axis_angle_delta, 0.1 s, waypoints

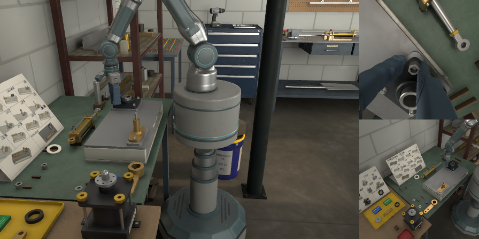R 439 152 928, -1 0 -100, 57 -82 -1, 28. Base. Camera -32 1458 1441, 11 -91 -41, -99 -12 0

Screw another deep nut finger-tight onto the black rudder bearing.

position: 0.6 0.3 0.2; rotation: 0.02 0.01 1.00 24.5
base: 0.1 0.0 0.0
